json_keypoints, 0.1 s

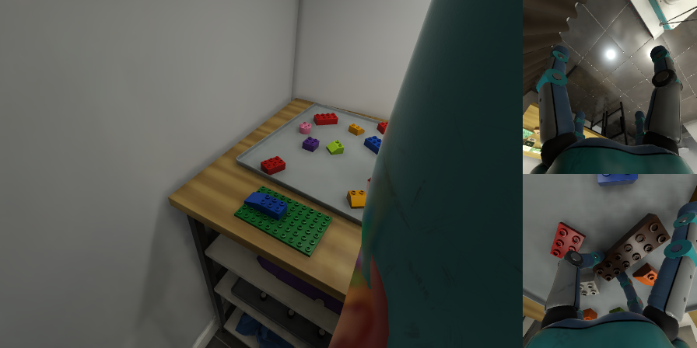R 37 -590 21, 2 0 -100, -99 -12 -2, 26, tips 0 -19 123, 95 0 110, 0 20 123, -92 0 112. L 98 518 185, 0 0 -100, 0 -100 0, 126, tips 0 73 123, 73 0 123, 0 -73 123, -73 0 123. Base. Head -58 40. Camera 120 -72 374, 41 -65 -64, -85 -53 0
{"right": {"points": [35.1, -590.2, 140.6, 60.0, -587.1, 21.1, 14.2, -592.4, 20.3], "thumb": [0.0, -19.5, 122.6], "index": [94.8, 0.0, 109.7], "middle": [0.0, 20.0, 122.7], "ring": [-91.9, 0.0, 112.3]}, "left": {"points": [98.4, 517.5, 305.4, 98.5, 444.7, 185.3, 98.4, 590.8, 185.6], "thumb": [0.0, 72.7, 123.1], "index": [72.8, 0.0, 123.1], "middle": [0.0, -72.8, 123.1], "ring": [-72.8, 0.0, 123.1]}, "base": [0.0, 0.0, 0.000], "head": [-1.011, 0.697]}

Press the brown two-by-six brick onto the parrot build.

{"right": {"points": [34.9, -590.3, 146.6, 52.0, -588.1, 26.9, 21.9, -591.5, 26.4], "thumb": [0.0, 3.7, 108.5], "index": [89.8, 0.0, 113.7], "middle": [0.0, -13.2, 99.4], "ring": [-87.8, 0.0, 115.4]}, "left": {"points": [98.6, 517.6, 305.4, 98.6, 444.7, 185.3, 98.6, 590.8, 185.5]}, "base": [0.2, 0.0, 0.000]}
